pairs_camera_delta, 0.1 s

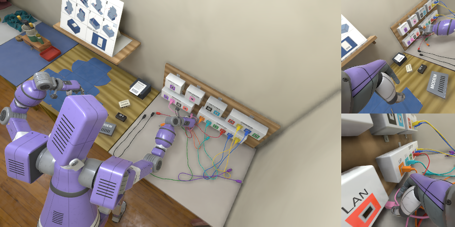R 152 30 1432, 22 -24 94, 92 38 -12, 16, tips 15 25 124, 15 68 126, 6 43 74, -10 40 67. L -536 -99 1145, -9 50 86, -77 51 -38, 15, tips 15 -25 124, 15 -68 125, 6 -43 75, -10 -40 67. Base. Camera 1251, 10 -50 -86

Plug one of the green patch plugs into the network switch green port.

R: position x=-3 y=+2 z=+0 rotation rx=+0.4 ry=-0.4 rz=+0.2 grip=+1 thumb thumb_x=+0 thumb_y=+0 thumb_z=+0 index index_x=+0 index_y=-1 index_z=+0 middle middle_x=+0 middle_y=+0 middle_z=+0 ring ring_x=+0 ring_y=+0 ring_z=-1 | L: position x=+0 y=-1 z=+1 grip=+1 thumb thumb_x=+0 thumb_y=+1 thumb_z=+0 index index_x=+1 index_y=+0 index_z=+0 middle middle_x=+0 middle_y=+0 middle_z=+0 ring ring_x=+0 ring_y=+0 ring_z=+0 | base forward=+0 left=+0 turn_left=+0.0
